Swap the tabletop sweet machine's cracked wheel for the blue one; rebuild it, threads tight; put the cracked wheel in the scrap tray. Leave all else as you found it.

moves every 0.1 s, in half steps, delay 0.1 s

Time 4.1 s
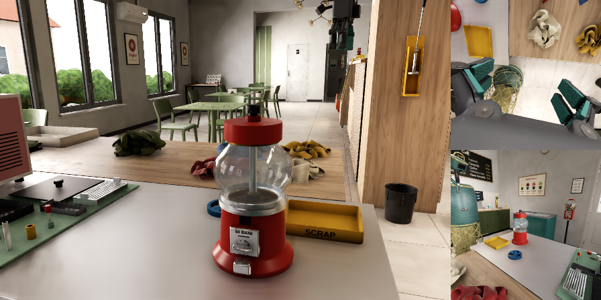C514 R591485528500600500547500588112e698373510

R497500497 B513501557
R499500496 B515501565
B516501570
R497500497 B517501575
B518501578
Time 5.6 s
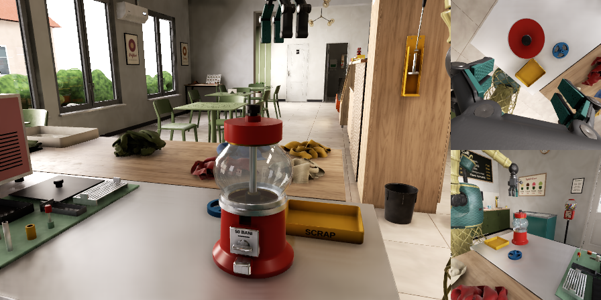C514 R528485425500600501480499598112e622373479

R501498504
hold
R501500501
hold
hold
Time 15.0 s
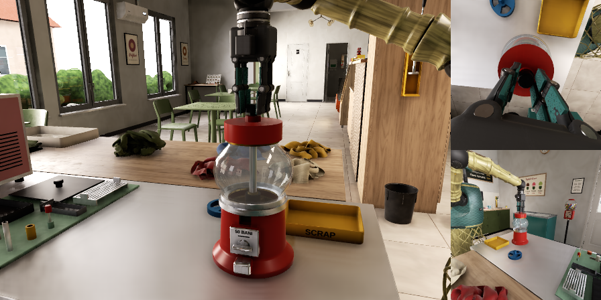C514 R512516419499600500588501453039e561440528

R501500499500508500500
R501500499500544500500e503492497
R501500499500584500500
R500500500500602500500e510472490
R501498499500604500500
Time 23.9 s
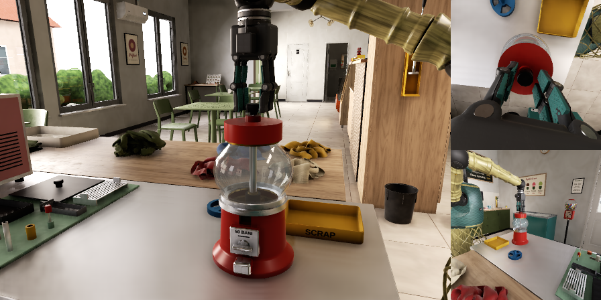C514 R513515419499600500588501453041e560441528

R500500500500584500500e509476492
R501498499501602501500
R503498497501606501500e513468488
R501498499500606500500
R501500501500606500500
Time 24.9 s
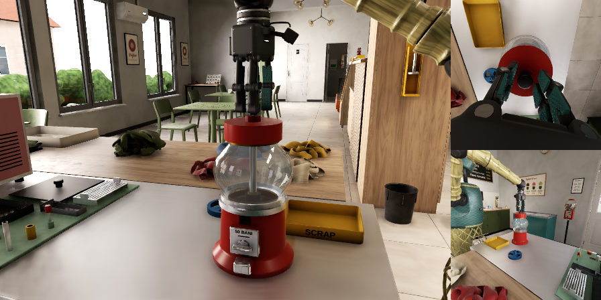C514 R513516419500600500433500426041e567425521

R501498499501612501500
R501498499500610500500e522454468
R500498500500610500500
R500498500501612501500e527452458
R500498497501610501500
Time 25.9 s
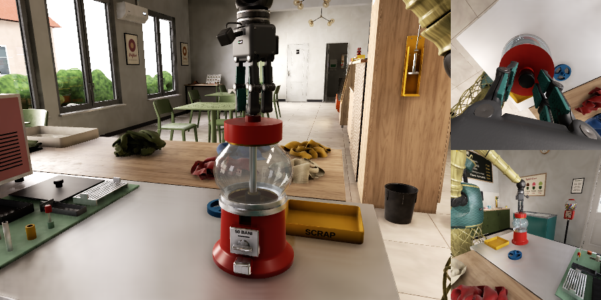C514 R513516419500600500468500595041e581398497

R501498499500612500500
R500498500500612500500e539462422
R500500500501610501500
R500500500501610501500e538472415
R501498499500610500500
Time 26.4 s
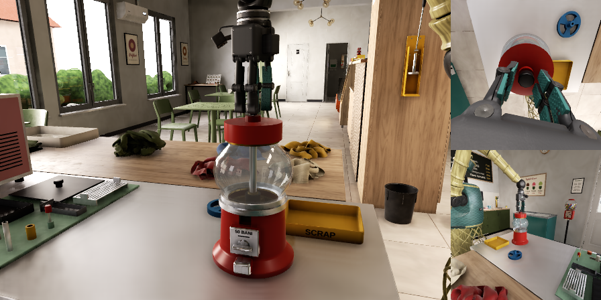C514 R513516419500600500566500575041e592388476

R500498500500610500500
R500500500501610501500e535488406
R500500500501610501500
R500498500501610501500
R500500500500610500500e534506405
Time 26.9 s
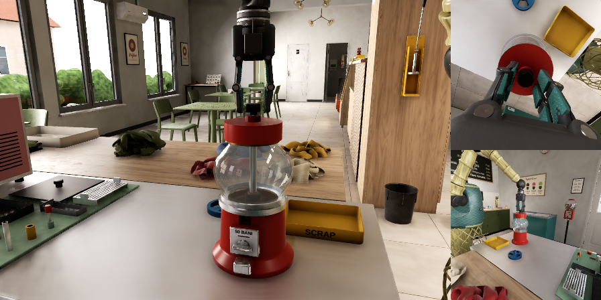C514 R513516419500600500598500480041e602384452

R501500499500608500500
R500500500500582500500e522510433
R500498500501536501500
hold
R500500503500500500500
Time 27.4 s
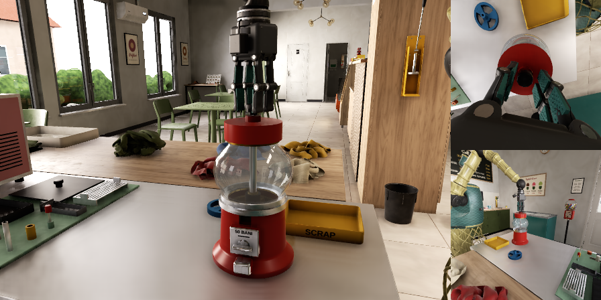C514 R513515419500600500564501423041e608386433

R500500500500500500475
hold
hold
hold
hold
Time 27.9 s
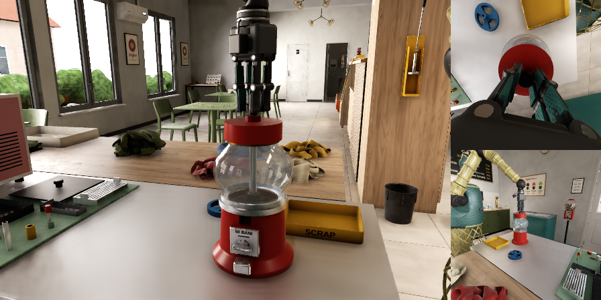C514 R513515419500600500563501423026e608386432

R501500499500470500500
R501500499500426500500
R501500499499396499500e469488592
R501500499499388499500
R501500499499388499500e463498606
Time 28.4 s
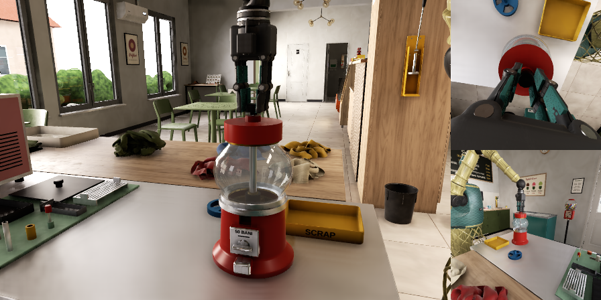C514 R513515419499600501595501469026e605384443

R503500497499388499500
R503500497497388497500
R503500497499388496500e457520603
R503500497499388496500
R503500497499388496500e453532599
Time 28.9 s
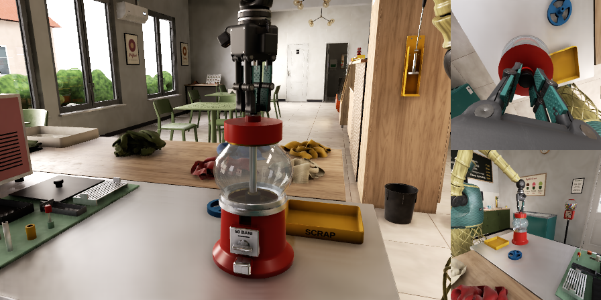C514 R513515419498600501575501566026e596385468

R503500497500388497500
R503500497500388497500e455542589
R502500496500390497500
R502500496500388497500
R502500496500388497500e458552575
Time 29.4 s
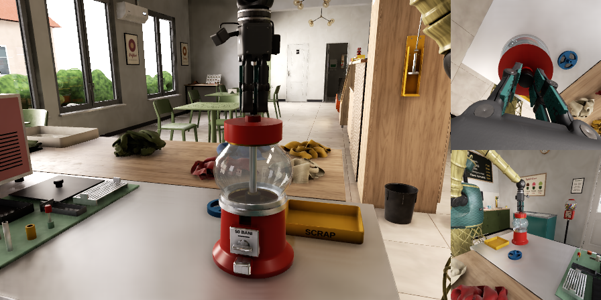C514 R512515419499600501480499598026e585394491

R502500496500388497500
R502500496500388497500
R502500496499388499500e464556558
R502500496497390497500
R502500496499388496500e469558549
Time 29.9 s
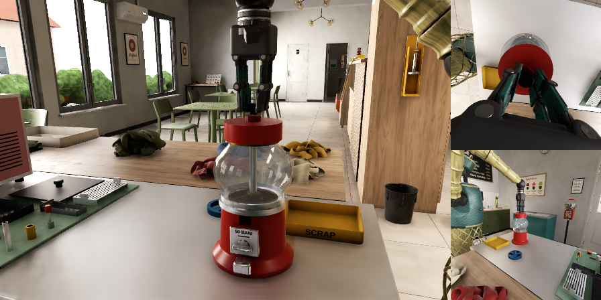C514 R512515419499600501405498532026e576407508

R502500496500388497500
R503500494500388497500e473554539
R503500494499390496500
R502500496499388496500
R502500496500390497500e478546526
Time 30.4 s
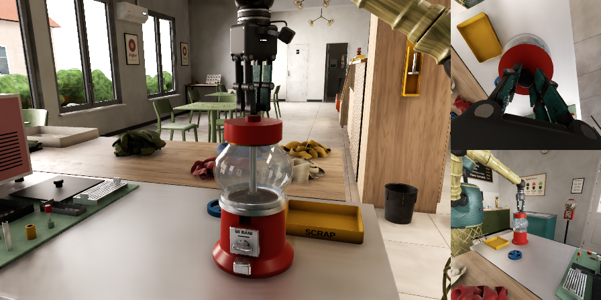C514 R512515419499600501424500435026e569421519

R503500494500392497500
R502500496500394497500e481542521
R502498496500394497500
R503498494500392497500e484540515
R503498494499392499500
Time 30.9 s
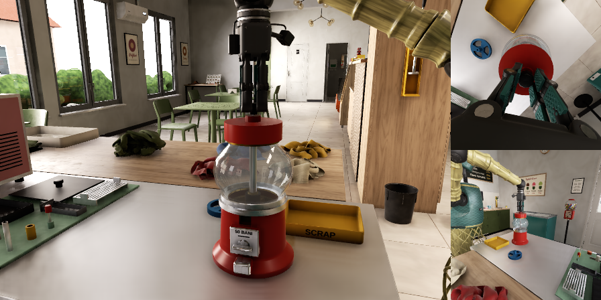C514 R512515419499600500515501401026e564432525

R502498496499394499500
R503498494501394499500e486534511
R503498494500406500500
R502498496499446499500
hold
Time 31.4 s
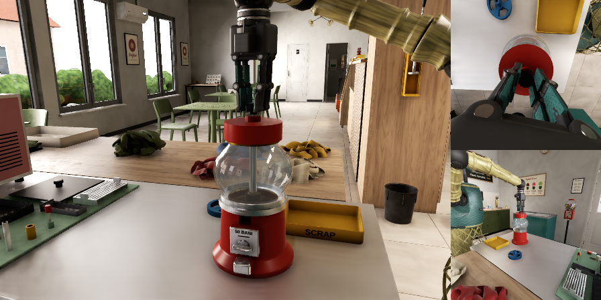C514 R512515419499600500587501451026e561441528

hold
R501500499500500500500
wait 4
R502500496500500500515
R503498494
hold
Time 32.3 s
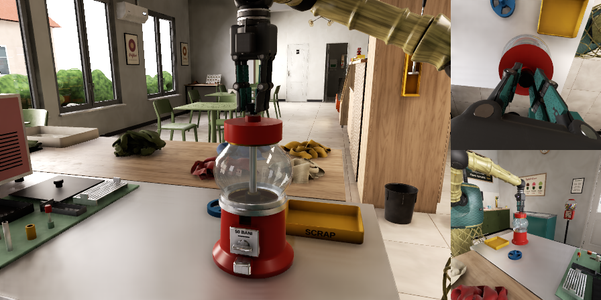C514 R512515419499600500588501453028e560441528

R500500497499508499500
R500500500499544499500
R500500500500584500500e509476492
R501498499501602501500
R501498499500604500500e512470489
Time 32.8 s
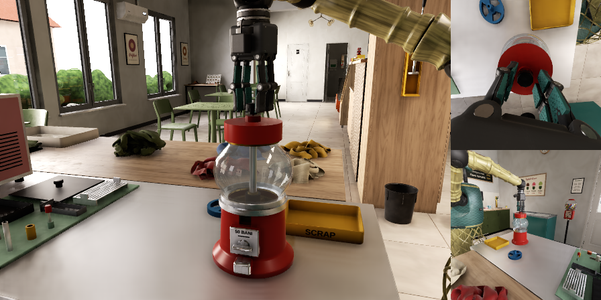C514 R512515419500600500569500427041e561438527

R501498499500606500500
R500500500500606500500e513466485
R500498500501606501500
R501498499501606501500e515464483
R501498499500606500500
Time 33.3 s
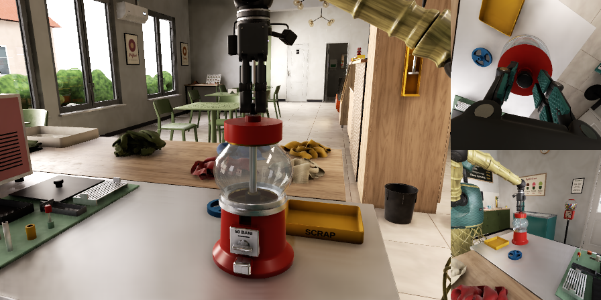C514 R512515419500600500477500403041e565429523

R500500500500610500500e519460479
R500500500501612501500
R501498499501612501500e522456471
R501498499501610501500
R500500500500610500500
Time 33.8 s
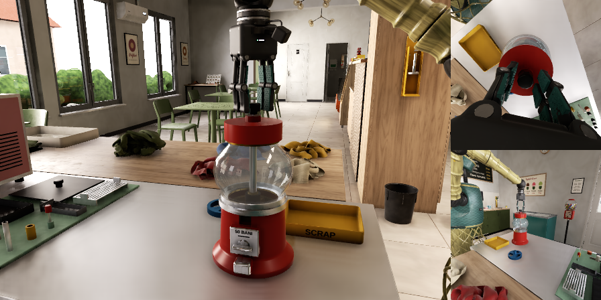C514 R513515419500600501405500469041e570418516

R500498500499610501500e527452461
R501498499501610501500
R501498499501610501500e528452451
R499498499500610500500
R500500500500610500500
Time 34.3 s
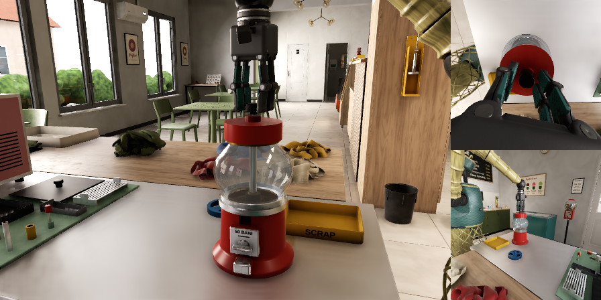C514 R513515419500600500425499566041e578404505

R500500500501612501500e536452433
R501498499501610501500
R501498499500610500500
R500498500500610500500e539460422
R500500500501610501500
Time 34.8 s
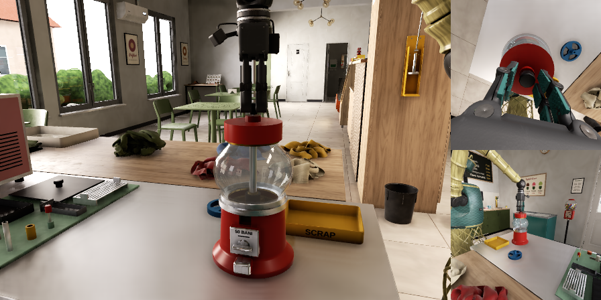C514 R513515419500600500520500598041e587392487

R500500500501612501500e538470415
R501498499500610500500
R500498500500610500500
R500500500501610501500e538486406
R501500499501610501500
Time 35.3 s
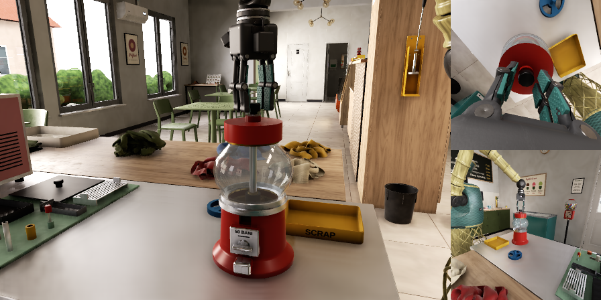C514 R513515419500600500595500532041e597385463

R500498500500610500500
R500500500500610500500e532504406
R500500500501610501500
R500500500501582501500
R501498499500538500500
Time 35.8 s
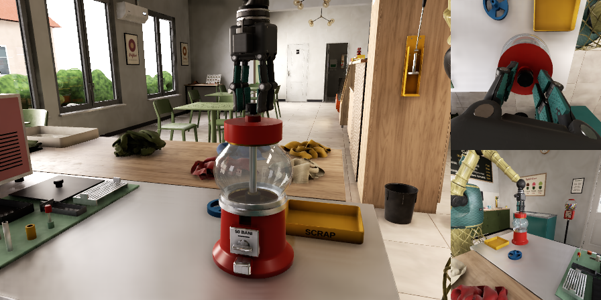C514 R513515419500600500576500435041e607385437

hold
R498500504
hold
hold
R501500499501498501475
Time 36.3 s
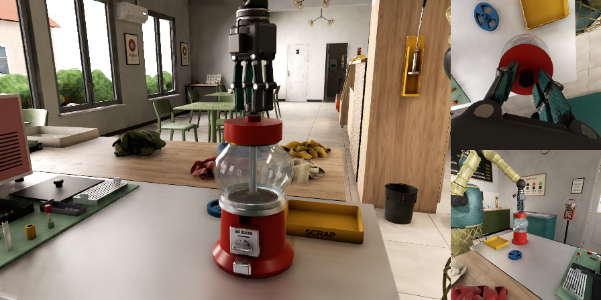C514 R513515419500600500564500423041e608386433

hold
R500500500500500500500
hold
R501500499500490500500e494496517
R501500499500450500500e483490552
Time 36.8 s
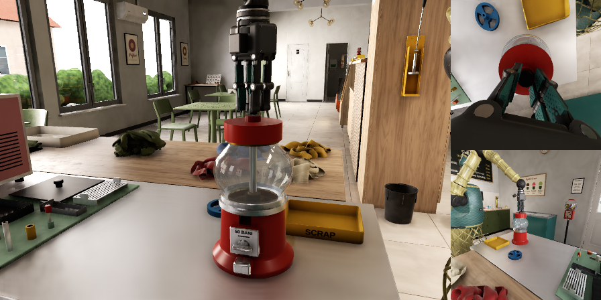C514 R512515419500600501564501423026e608386433

R501500499499408499500
R501500499499390499500
R501500499499388499500e466498601
R501500499499388499500
R501500499499388499500e460510604
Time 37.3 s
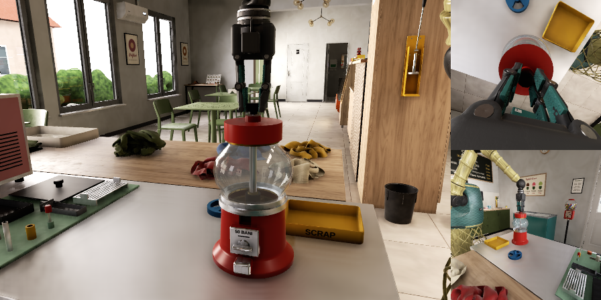C514 R513515419499600501599501490026e602384452

R501498499499388496500
R501498499499390496500e457524601
R501498499499390496500
R501498499500390497500e456534594
R500498497500388497500
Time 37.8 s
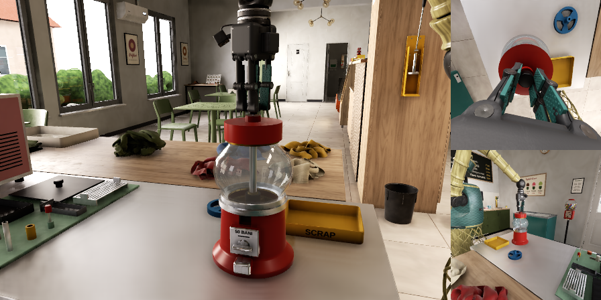C514 R513515419499600501559500581026e592388477

R500498497500388497500
R500498497499390499500e460546579
R502498496499390499500
R500498497499390499500e461552570
R502498496499388499500
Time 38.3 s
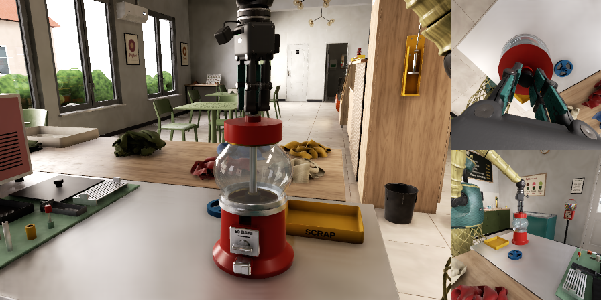C514 R512515419499600501460499592026e582399498

R502498496500388497500e466556557
R502498496500388497500
R502498496499390499500
R502498496499390499500e470554544
R502498496500390497500
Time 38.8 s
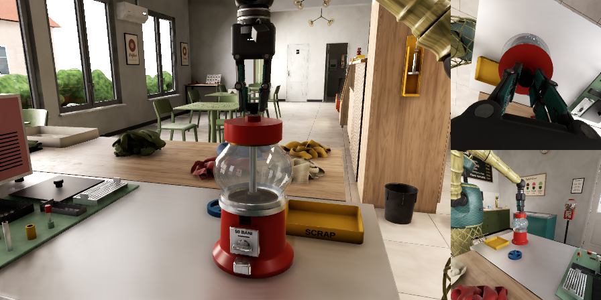C514 R512515419499600501401499511026e573412513

R503496497499390496500
R503496497499390496500e476550533
R503496497500388497500
R503496497500392497500e480544522
R503496497500394497500
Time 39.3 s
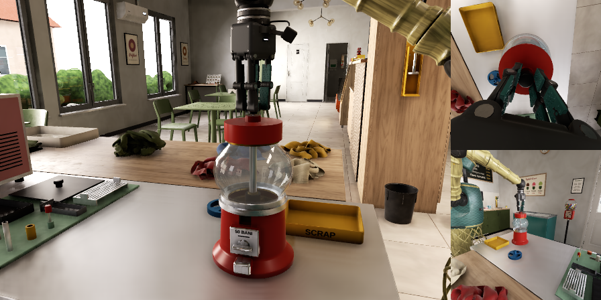C514 R512515419499600500440500420026e567425522

R503496497500394497500e483540516
R501500499501392499500
R501502499500394500500e485538514
R501502499499394499500
R501500499499394499500e487534512
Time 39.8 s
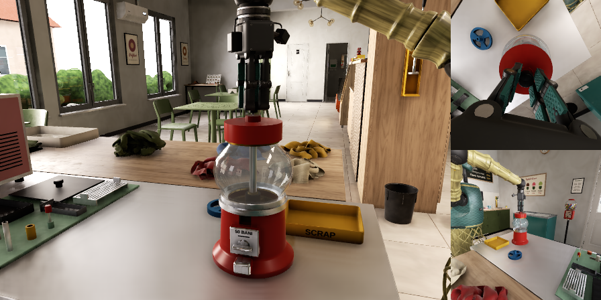C514 R512514419499600501534501406026e563435526

R501500499501396499500
R501500499500426500500e491522505
R501498499500468500500
hold
hold
